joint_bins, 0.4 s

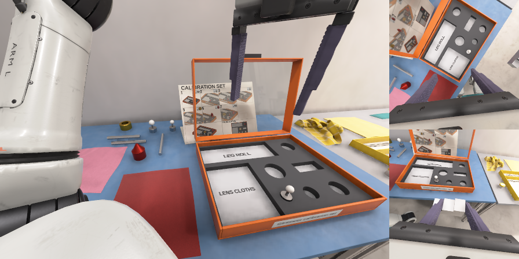R joints 55 76 -21 127 103 -75 2, 431 -220 184, 49 54 -68, 74 -67 0, 67. L joints 153 26 -114 82 137 -102 54, 404 144 323, 12 1 -99, 5 -100 0, 106. Torso joints 244. Base. Head 45 30. Camera 134 64 398, 61 61 -50, 71 -71 0

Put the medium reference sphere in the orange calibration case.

128 128 128 128 128 128 128 113 142 185 128 181 103 127 136 189 128 128 128 128 128 128
